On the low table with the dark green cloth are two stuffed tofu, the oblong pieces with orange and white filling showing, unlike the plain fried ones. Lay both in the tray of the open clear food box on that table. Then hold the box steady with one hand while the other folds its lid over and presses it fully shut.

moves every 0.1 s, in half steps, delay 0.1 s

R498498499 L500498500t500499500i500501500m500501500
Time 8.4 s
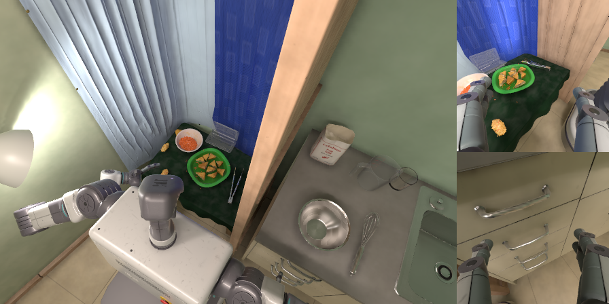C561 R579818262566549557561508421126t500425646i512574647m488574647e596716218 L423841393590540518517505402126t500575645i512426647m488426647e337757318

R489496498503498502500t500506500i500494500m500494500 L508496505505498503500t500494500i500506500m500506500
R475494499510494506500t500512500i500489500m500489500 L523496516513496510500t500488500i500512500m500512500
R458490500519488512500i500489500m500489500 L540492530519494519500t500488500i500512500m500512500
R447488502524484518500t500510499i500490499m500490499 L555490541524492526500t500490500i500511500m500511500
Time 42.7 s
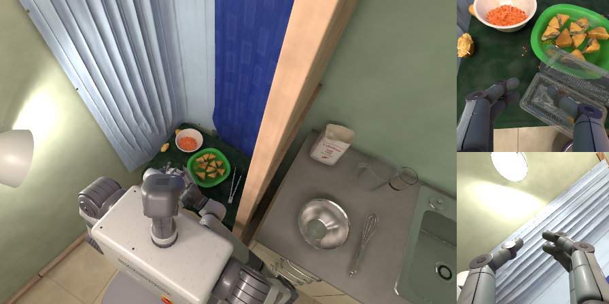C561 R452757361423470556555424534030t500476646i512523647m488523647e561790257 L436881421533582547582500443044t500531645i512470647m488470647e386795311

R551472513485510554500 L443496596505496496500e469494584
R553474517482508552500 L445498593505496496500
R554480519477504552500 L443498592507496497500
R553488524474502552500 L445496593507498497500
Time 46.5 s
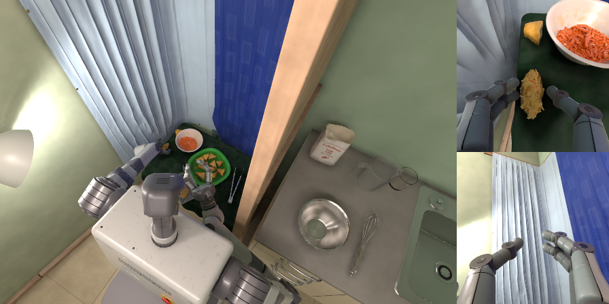C561 R477753371466449579590506543030t500476646i512523647m488523647e562789254 L416896469535577554584500446044t500531645i512470647m488470647e394787366

hold
Lt500498500i500503500m500503500
Lt500492500i500509500m500509500
Lt500497500i500501500m500501500
Lt500496499i500504499m500504499
Lt500499500i500503500m500503500
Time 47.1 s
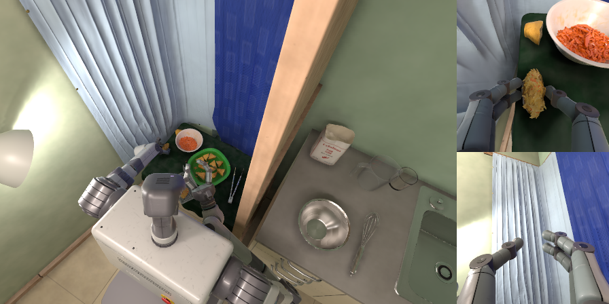C561 R477753371466449579590506543030t500476646i512523647m488523647e562789254 L416896469535577554584500446034t500526645i512475647m488475647e394787366

Lt500496500i500505500m500505500
Li500505500m500505500
Lt500496500i500505500m500505500
Lt500495500
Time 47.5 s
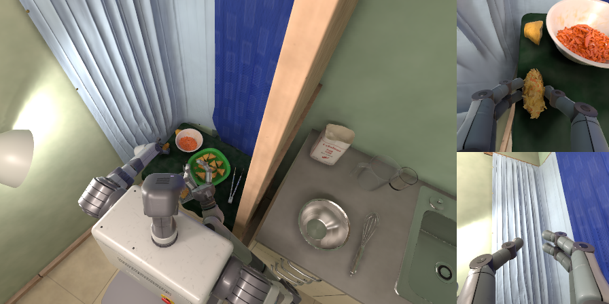C561 R477753371466449579590506543030t500476646i512523647m488523647e562789254 L416896469535577554584500446029t500524645i512478647m488477647e394787366

Lt500497499i500503499m500503499
Lt500493498i500505498m500506498
Lt500490497i500508497m500509497
R501498498499500502500 L499492497
R507500504496500510500 L499472494
R516502512490500520500 L495448490
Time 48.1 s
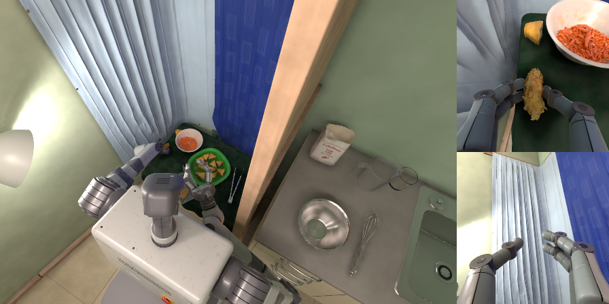C561 R477753371466450579590506543030t500476646i512523647m488523647e562789254 L416896469535577554584500446022t500520645i512481646m488481646e393787365

R522506521483500534500 L496432476i500506499
R524506529479502546500 L502428466
R524504534477504552500 L516446440499500502500
R526504535474506552500e447522505 L528466416496502502500t500493498i500506498m500507498e470514415
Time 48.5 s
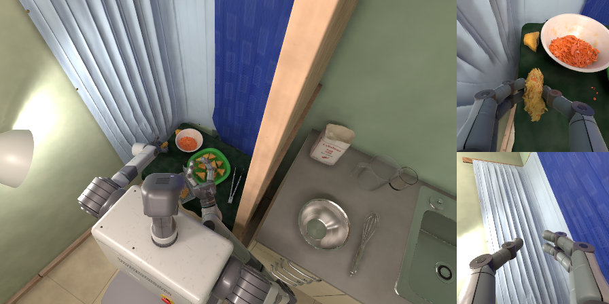C561 R481755376477452584586529541030t500476646i512523647m488523647e558791254 L416885465535577554584500446021t500520645i512482646m488481646e382790352

R523518535470510548500e449518506 L540486398493504503500e481514413
R522538537464514539500 L543490393493504503500e491512412
R509566534462512523500 L544494391494504506500t500494499m500506499e501512411
R502586532463510510500 L544494391494504506500i500505499m500505499
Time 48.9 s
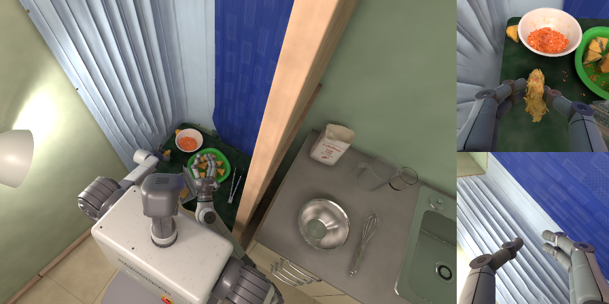C561 R486759384497466594573564525030t500476646i512523647m488523647e547796255 L423880447534580550583500444020t500519645i512483646m488482646e378793334

R496600526465510499500 L548496393492504505500t500495499
R490602520466508493500 L550502397493504503500i500504499
R486604515468506492500 L556508403493504503500t500496499m500504499
R487604513469504490500 L559514409495504504500t500497499i500503499m500503499
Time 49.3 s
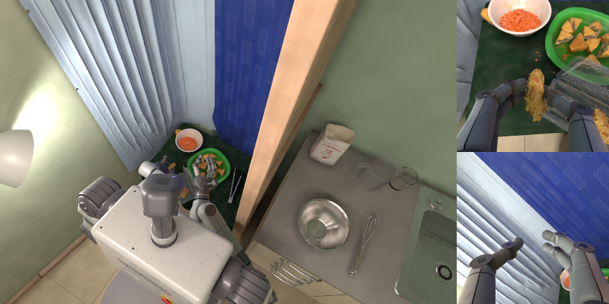C561 R485780390505490599572569504030t500476646i512523647m488523647e542797257 L432880425532583545581500442020t500520645i512483646m488482647e380794317

R488600509469502490500 L549512432495504504500t500498499
R487596506470502488500 L538510451t500498499i500502499
R487574502478500491500e497500520 L519502477i500502500m500502500
R491550499484500492500 L506500490
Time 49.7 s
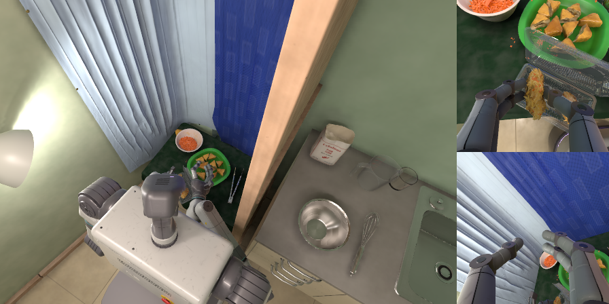C561 R483802393507512599577562487030t500476646i512523647m488523647e539798260 L442883410531585542580500440022t500521646i512482646m488481647e386795307

R497524498 Lt500496499m500503499
hold
hold
Lt500497499
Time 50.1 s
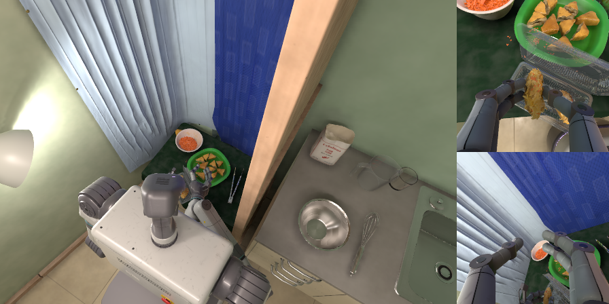C561 R481809393508519598579559483030t500476646i512523647m488523647e539798262 L443884409531585541580500440023t500521646i512482647m488481647e387795306

hold
hold
L500498500
hold
L500498500t500496499
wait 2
Rt500497500i500503500m500503500 L506512501
Rt500492500i500508500m500508500 L511528505
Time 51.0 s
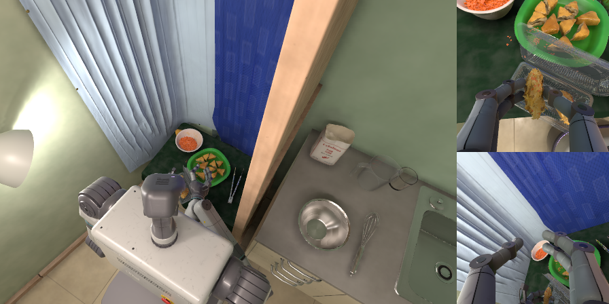C561 R482809393508518598579559483030t500476646i512523647m488523647e539798262 L443884409531585542580500440023t500522646i512482647m488481647e387795306

Rt500487500i500513500m500513500 L512536503
Rt500487500i500514500m500514500 L508536503500502500500e512506522
L503532499e507504519
Rt500495500 L500526500e508504514
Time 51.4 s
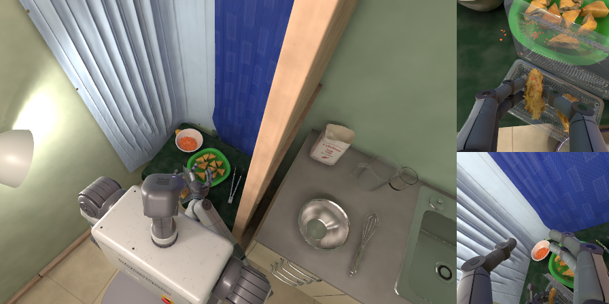C561 R482809393508518598579559483055t500463646i512536647m488536647e539798262 L445892410532586541580500439023t500522646i512482647m488481647e391796309

Ri500502500m500502500 L499516497e507502507
Le504502505
hold
hold
R490514501496496502500t500497500i500503500m500503500 Lt500497499
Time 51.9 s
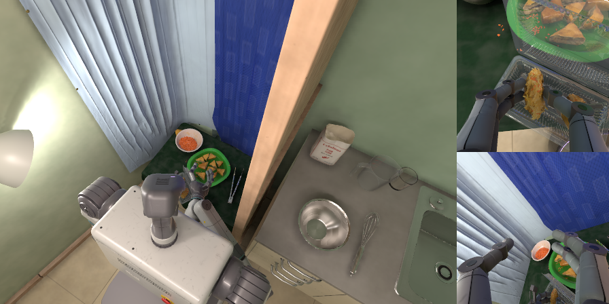C561 R482809393508518598579559483061t500460646i512539647m488539647e539798262 L445895410532586541579500439023t500522646i512482647m488481647e392797311

R479532503491494504500t500492500i500508500m500508500 L501496498t500499499i500500499m500500499
R469558504482492503500t500487500i500514500m500514500 L501494498t500504500i500494500m500495500
R464576501475492499500t500483500i500517500m500517500 L500492500t500507500i500491500m500492500
R467588496472494492500t500481500i500518500m500518500 L498480499i500491500m500492500
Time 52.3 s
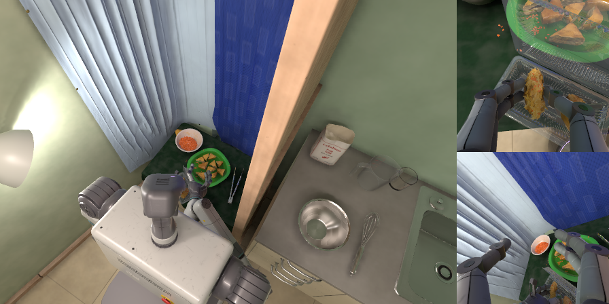C561 R478816394504525597579559482075t500453646i512545647m488545647e538798264 L445895410532586541579500439026t500523646i512480647m488479647e392797311

R477592488470496488500 L498466496i500494500m500495500
R490592482472496485500 L497456493
R501594479471498482500e495498523 L498450496i500499500
R508594479473498479500 L500446500500504500500
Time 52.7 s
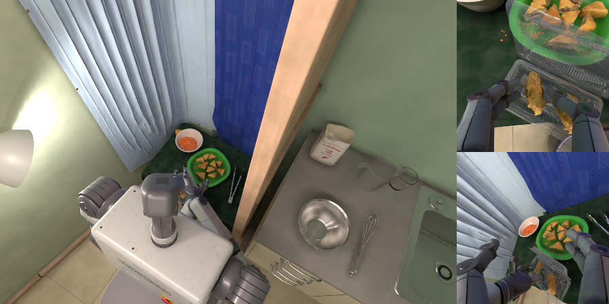C561 R473835392503544590584548473110t500435646i512562647m488562647e534798269 L444889410532586541579500439040t500529646i512472647m488472647e390796309

R512594481474496474500t500500499 L501444503499510502500e460490508
R511596483476492471500 L500444507499520502500
R506594490479490470500 L503446511498530503500
R501600494482488472500 L508446514498540503500
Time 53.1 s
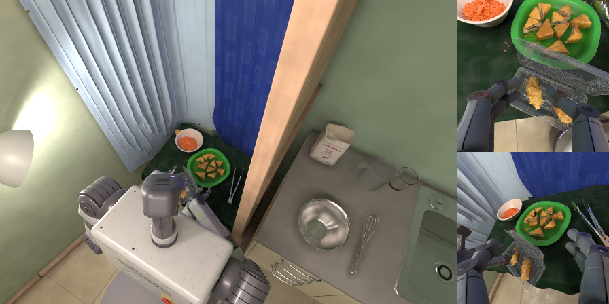C561 R475856388510558581591527469111t500435645i512563647m488563647e532798273 L444879410534586538575500434040t500529646i512472647m488472647e382794310

R501598498485488479500e470492540 L513448517498544503500
R499598497488488493500e474492538 L522450518496538502500
R492592495493486503500e475492532 L532452517496528502500
R480576487500474500500e485496521 L540458515499516502500
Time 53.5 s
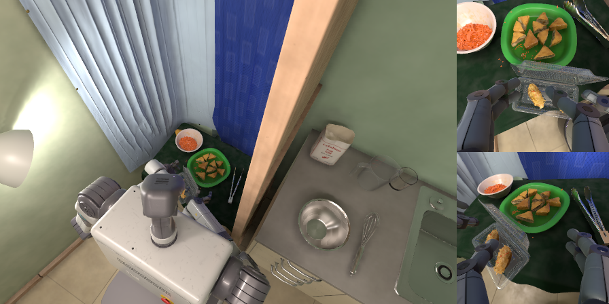C561 R475877388513565575596510475111t500435645i512563647m488563647e526796281 L447869414540587527554501416040t500529646i512472647m488472647e370790323

R471550487509460494500e498496515 L542464512499510502500
R467532482510454487500 L537474509
R468520480511452486500 L531480507
R470512477511452483500 L520490503
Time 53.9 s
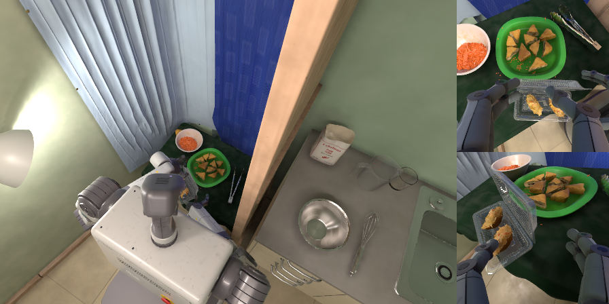C561 R469890385497562578600507499111t500435645i512563647m488563647e525796284 L455862417541588522547500412040t500529646i512472647m488472647e372791330

R474510474512454481500
R479506477510464485500
R484504483506476490500
R494500491503488495500
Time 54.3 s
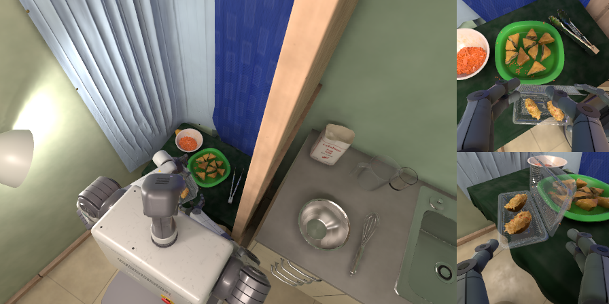C561 R463892381479558579595494530111t500435645i512563647m488563647e528795284 L457861417541588522547500412040t500529646i512472647m488472647e374791331

hold
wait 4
R500496500
hold
hold
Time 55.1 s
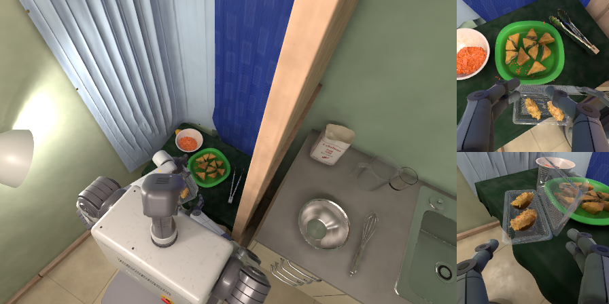C561 R462893380476557579593491535111t500435645i512563647m488563647e528795284 L457861417542588522547500412040t500529646i512472647m488472647e374791331

hold
Ri500503500
Ri500507498
Ri500507498
Ri500507498
Ri500507498
Ri500506498
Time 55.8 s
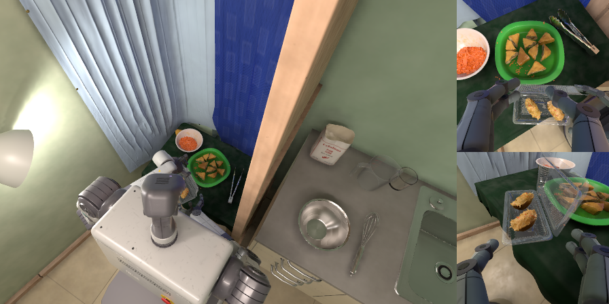C561 R462893380476557579593491535114t500435645i512570645m488563647e528795284 L457861417542588522547500412040t500529646i512472647m488472647e374791331

Ri500506498
hold
Ri500504499
Ri500503499
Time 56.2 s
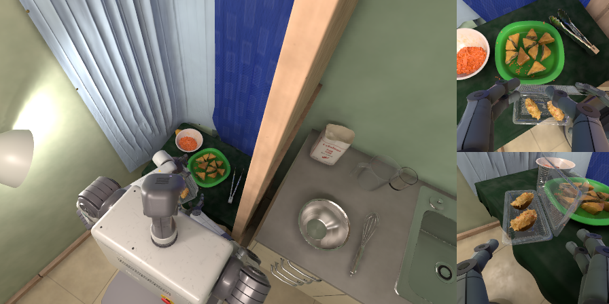C561 R462893380476557579593491535118t500435645i512578643m488563647e528795284 L457861417542588522547500412040t500529646i512472647m488472647e374791331

Ri500503499
Ri500503499
R500498500 L504496498t500497500i500504500m500503500
R497502505i500503499 L519500496t500494500i500506500m500506500
R493508512500498500500 L540504492
R488506516i500503499 L561510489500498500500t500494500i500506500m500506500
R488502519 L571516488t500494500i500506500m500506500
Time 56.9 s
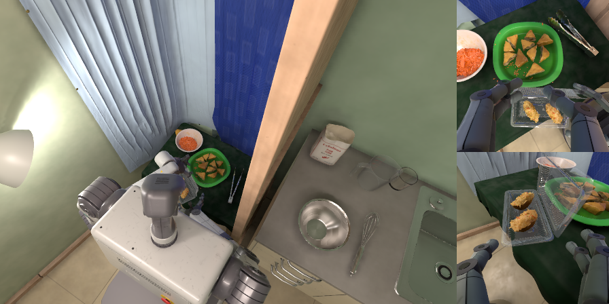C561 R461894381476557578593491535121t500435645i512582642m488563647e526795286 L461862417542588522547500412031t500524646i512476647m488476647e376793331

R487500520i500503499 L558530489t500495500i500506500m500506500
R489502521i500503499 L535542493t500495500i500506500m500506500
R487500520e471488527 L513544494t500495500i500506500m500506500
R488500519i500503499e473488528 L502538497t500495500i500506500m500506500
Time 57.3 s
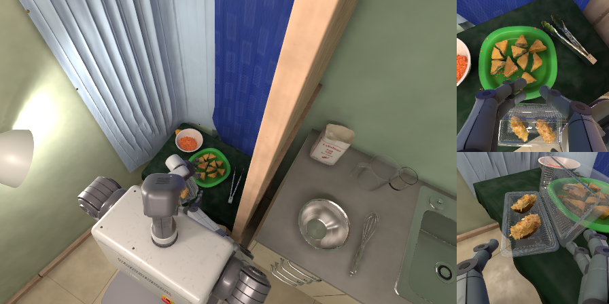C561 R459895386476557578593491535122t500435645i512586640m488563647e520794290 L473868415541588522547500412019t500518646i512483647m488483647e386796332

R495498511i500503498e483490520 L499522497t500495500i500506500m500506500
Ri500504498e493496507 Lt500495500i500506500m500506500
Ri500503498 Lt500495500i500506500m500506500
Lt500495500i500507500m500506500
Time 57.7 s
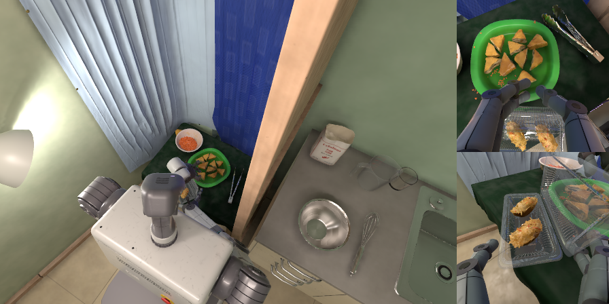C561 R458895388476557578593491535124t500435645i512589639m488563647e517792293 L473874415541588522547500412006t500512646i512489647m488489647e388796332

Rt500502500m500497500 Lt500495500
Rt500504501m500495501 Lt500497499i500503499m500503499
Lt500494497i500506497m500505497
Rt500503501m500496501 Lt500492497i500506497m500507497
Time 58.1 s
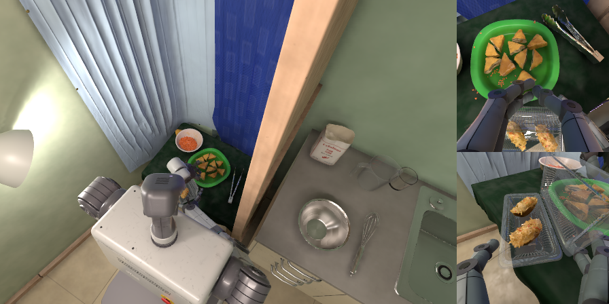C561 R457895388476557578593491535123t500436645i512591637m488561647e517792293 L473874415541588522547500412000t500507646i512495647m488495647e388796332

Rt500502500m500497500 Lt500492496i500507497m500507497
Lt500498500i500502500m500502500
hold
Rm500498500
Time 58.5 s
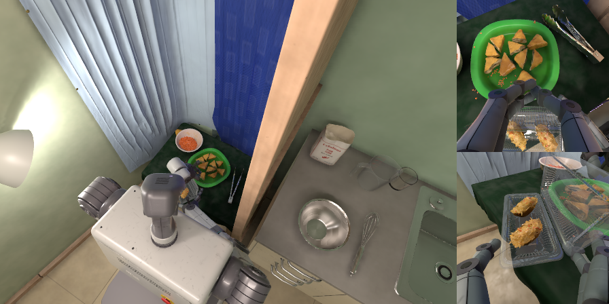C561 R457895388476557578593491535118t500439646i512591637m488557648e517792293 L473874415541588522547500412000t500505645i512497646m488497646e388796332

Rt500501500 Lt500499499i500501499m500501499
Lt500499499
Rt500502500
Rm500499499 Lt500497499i500502499m500502499
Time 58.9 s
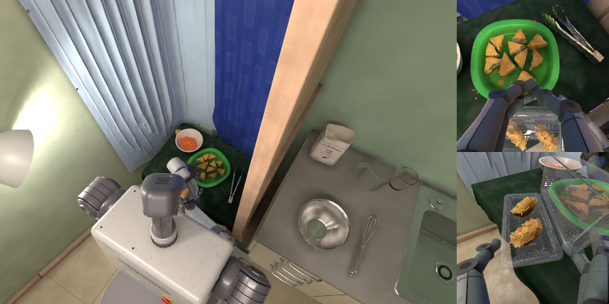C561 R457895388476557578593491535117t500439645i512591637m488556648e517792293 L473874415541588522547500412000t500506645i512497647m488496646e388796332

hold
hold
Rm500497500 L480504487500498500500
Rm500495500 L456510475
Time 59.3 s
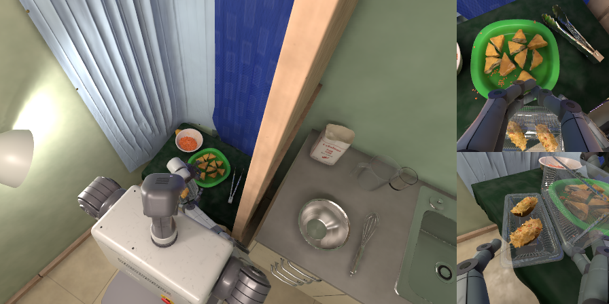C561 R458895388476557578593491535116t500440645i512591637m488556647e517792293 L473874415541588522547500412000t500505645i512497646m488496646e388796332

Rm500494500 L439506465
Rm500493501 L434498462e440482467
Rm500493500 L433504461e441478470
L433516461e448478470
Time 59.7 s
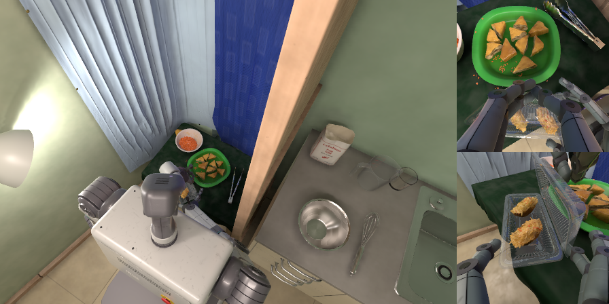C561 R457895388476557578593491535116t500440645i512591637m488553647e517792293 L462875409541588523548500412000t500505645i512497646m488496646e379794326

L439528465e462482474
L450536471e474486481
L463532480e485492490
L476526485e493496496
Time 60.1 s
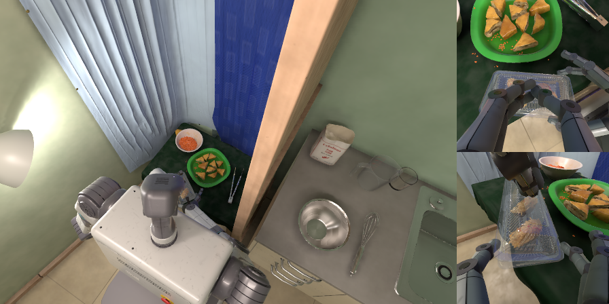C561 R457895388476557578593491535115t500439645i512591637m488551646e517792293 L449881402541588522548500412000t500505645i512497646m488496646e371790320

L490520494e502502501
L498520496e507504504
L501520498
L501520498
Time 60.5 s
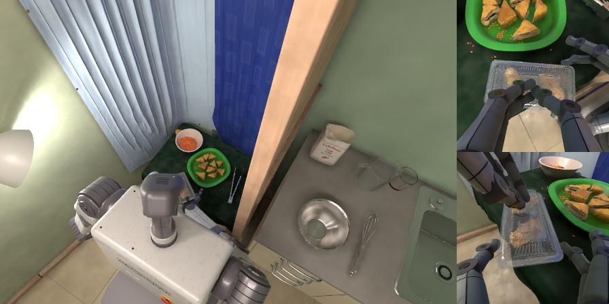C561 R457895388476557578593491535115t500439645i512591637m488550646e517792293 L446886400541588523548500412000t500505645i512497646m488497645e370790320

L500518496500500500500
hold
Lm500498503
L501512491t500497499m500497503
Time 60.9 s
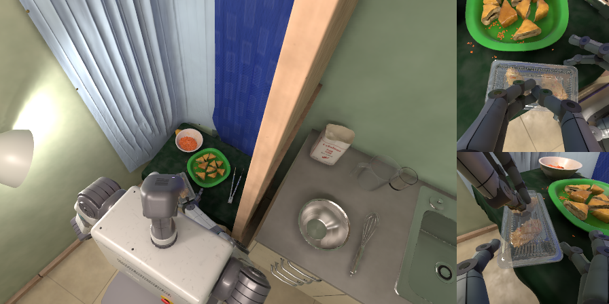C561 R457895388476557578593491535115t500439645i512591637m488550646e517792293 L446887401541588524548501412000t500506645i512497646m488501642e371790320

L501494491
L501474491t500498499
L500458496
L501450498t500498499
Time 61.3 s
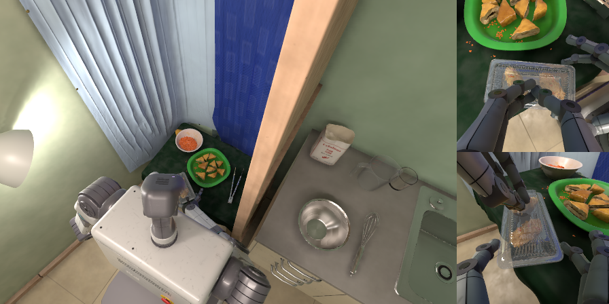C561 R457895388476557578593491535115t500439645i512591637m488550646e517792293 L446885400541588522548500412000t500506645i512497646m488498645e370790319

L501468498
hold
L501496498
hold
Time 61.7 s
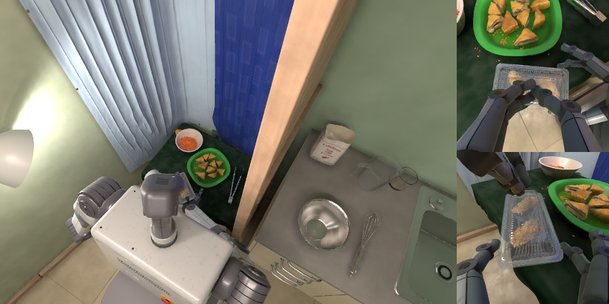C561 R458895388476557578593491535115t500439645i512591637m488550646e517792293 L446879400541588523548500412000t500506645i512497646m488497645e367789318

Rt500502500m500501500 Lt500499499i500501499m500499500
Rt500501500m500501500 L499496502t500512503i500488503m500486504
Rt500499500 L500494504t500533504i500465504m500461505
Rt500498500 L499492509t500553501i500451502m500447502
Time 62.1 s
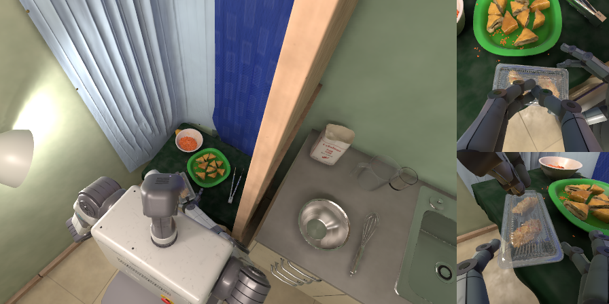C561 R457895388476557578593491535115t500439645i512591637m488552646e517792293 L446879400541588523548500412000t500507645i512495647m488495646e367788318

Rt500497500m500501500 L497490512
R504494490t500497500m500502500 L495490516t500529496i500469496m500471496
R509492482503500499500t500499500 L496488518m500487497
R515490472 L497488520
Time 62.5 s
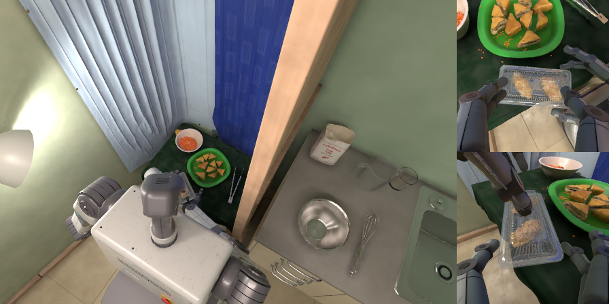C561 R458895388476557578593491535119t500436645i512591637m488553646e518792293 L446878403541588523548500412094t500558647i512448649m488445648e367788320

R518484467t500499500i500494503m500504500 L496486518
R518476471502500504500t500498500i500487506m500509500 L495488516
R516468482505502508500t500497500i500484507m500513500 L496490514
R515458495510506511500i500485506 L498492511
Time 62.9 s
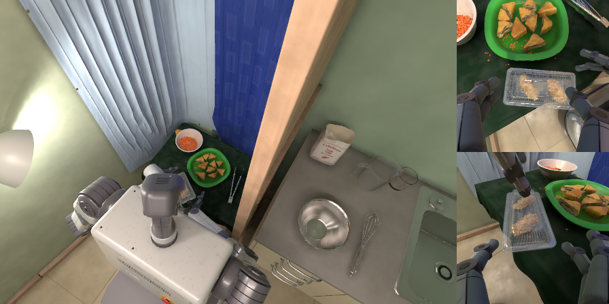C561 R461892382476556579593491535120t500435645i512586640m488557646e527794287 L445876407541588523548500412106t500562646i512439647m488439647e366788323

R517448506512508515500t500498501i500488504 L499494506
R528436512514516518500i500491502e534504467 L500494504501504503500
R543424517515522521500e537504464 L500496500502510504500
R553414517515528526500 L502496501504516505500
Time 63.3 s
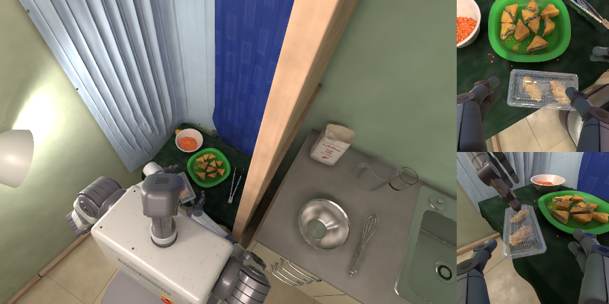C561 R465882383476548584596498529119t500432646i512570646m488567646e534796280 L444875409541588523548500412106t500562645i512439647m488439647e366788325

R561408519515532528500 L500498500504518505500
R550402517518530528500 L502498501503518507500
R540392515520528529500 L503498499503518507500
R531388515520524529500e514500466 L502496501503520507500
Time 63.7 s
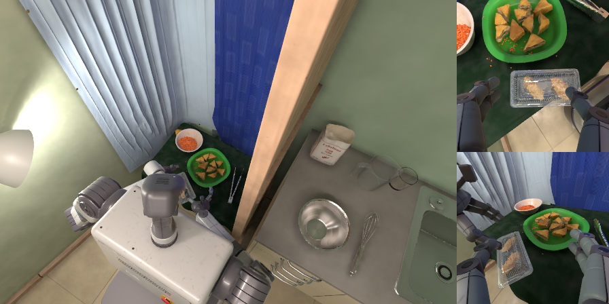C561 R476863387486535593599514509118t500432646i512567646m488567646e541796270 L444875409540589520537504407106t500562645i512439647m488439647e364786329

R527386514521520530500 L500496500505524508500
R520388510523516528500 L502496501505524508500
R517384506523514528500 L503496499505524508500
R517386503523510528500e511498479 L503496499505524508500
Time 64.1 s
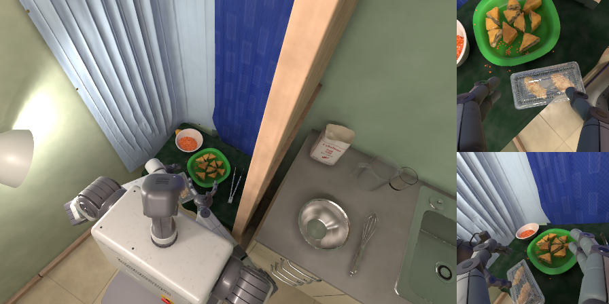C561 R482840390495520598594534498118t500432646i512567646m488567646e543796263 L445875409538591516521508403106t500562645i512439647m488439647e363785334

R517386499524506526500 L502496501504526509500
R518384494525502525500 L503498499504528509500
R515384491525498520500 L504498498504528509500
R515382488526496519500 L503500495506528509500
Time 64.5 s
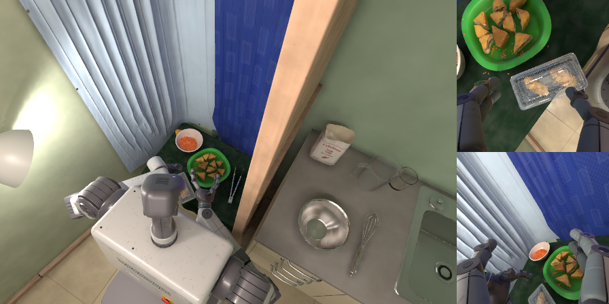C561 R485817391497504600586551501118t500432646i512567646m488567646e546796258 L445875410535593512503512401106t500562645i512439647m488439647e362783340

R511386483528492515500e527490486 L502500497506528509500
R507384478528488512500e533488488 L503500495505530510500
R502388473528486508500e535486489 L505498496504530509500
R498388468529486502500e532486490 L505500492504528509500
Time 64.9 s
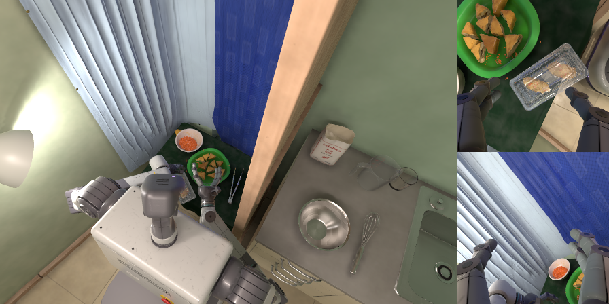C561 R487793388492485599579559515118t500432646i512567646m488567646e552794255 L446876409531595509481515403106t500562645i512439647m488439647e362782345

R493390462531486496500e532484494 L503500492505528510500
R486392458533486488500e533484499 L504502490505528510500
R480396457536488480500 L504500493506528509500
R468406457539490468500 L505502492505528508500
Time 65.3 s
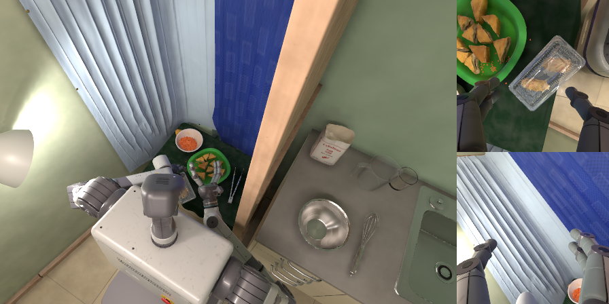C561 R486771380482465592578552535118t500432646i512567646m488567646e559791253 L446876408526596506461516409106t500562645i512439647m488439647e363781349

R456420456541494457500 L505500492506528509500
R444440461539496449500 L505502492505528510500
R438464466534498446500 L504502490504528509500
R434482470529496442500 L504500493505526508500
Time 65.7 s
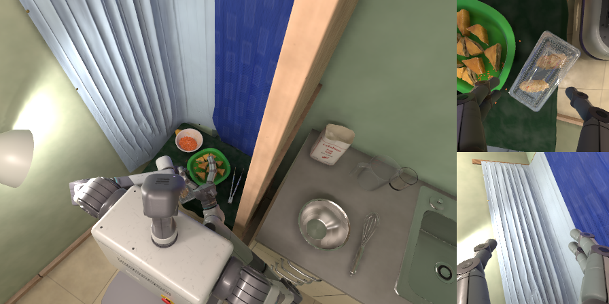C561 R477754372465450579585517549118t500432646i512567646m488567646e564788256 L447878406521598505443516420106t500562645i512439647m488439647e364780352

R430492473527494441500 L504500490505526508500
R434500473527492441500e506496520 L505500492505524508500
R439504476529490442500 L504500493505522508500
R450506483530492444500 L504502493503520507500
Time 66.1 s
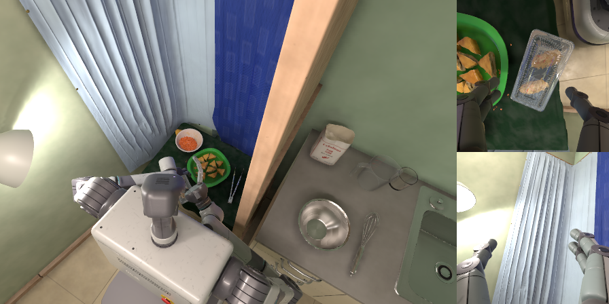C561 R462752366442455568581472551118t500432646i512567646m488567646e564788259 L448878405516599505428515432106t500562645i512439647m488439647e365780355

R461506490531494446500 L504500493503520507500
R472508499529498445500 L503500492503518507500
R480510509528500447500 L503498495503518507500
R488508511522502457500 L502498497504516505500
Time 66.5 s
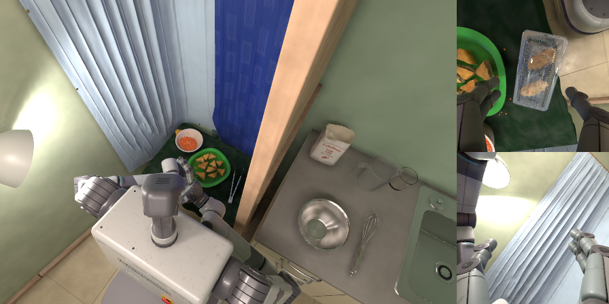C561 R454754364425466557563437545118t500432646i512567646m488567646e561790260 L448879404513599505419513442106t500562645i512439647m488439647e366780356

R495502511516502470500 L501498498502514504500
R499500506508502484500
hold
L500496500502500501500
